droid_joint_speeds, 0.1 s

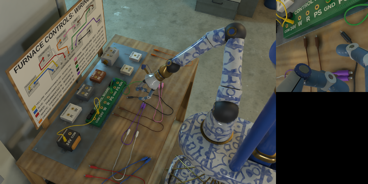R joints 81 46 65 131 17 4 89, 512 -48 936, 59 41 -70, -50 -49 -71, 49, tips 0 29 102, 29 17 147, -29 17 147. Torso joints 537. Base. Camera 127 798 2071, 26 -58 -77, -91 -42 1

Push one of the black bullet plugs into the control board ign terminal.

[0.26, 0.13, 0.21, 0.12, 0.25, -0.35, 0.21, 0.66, 0.000, 0.000, 0.000, 0.000, 0.000, 0.000, 0.000, 0.000, 0.000, 0.000, 0.000, 0.000, 0.00]
